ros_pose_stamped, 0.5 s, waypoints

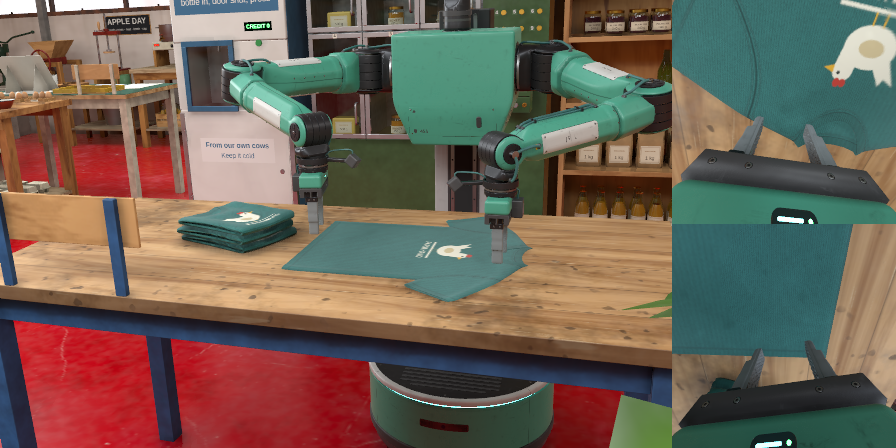R 645 -209 78, 0 0 -100, 98 21 0, 60. L 652 186 42, 0 0 -100, -100 1 0, 59. Base. Camera 2070 340 532, -90 -32 -29, -32 95 -5
right_pose: {position: {x: 0.6448, y: -0.2095, z: 0.0784}, orientation: {x: 0.629, y: 0.777, z: 0.001, w: 0.001}}
right_gripper: {position: 0.0602}
left_pose: {position: {x: 0.6521, y: 0.1863, z: 0.0416}, orientation: {x: 0.703, y: -0.711, z: 0.000, w: 0.001}}
left_gripper: {position: 0.0595}
base: {forward: 0.0000, left: 0.0000, turn_left: 0.000}

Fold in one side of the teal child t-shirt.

right_pose: {position: {x: 0.6552, y: -0.2435, z: 0.0312}, orientation: {x: 0.708, y: 0.706, z: 0.004, w: 0.000}}
left_pose: {position: {x: 0.6523, y: 0.1850, z: 0.0311}, orientation: {x: 0.703, y: -0.711, z: 0.000, w: 0.001}}
base: {forward: 0.0000, left: -0.0001, turn_left: 0.000}
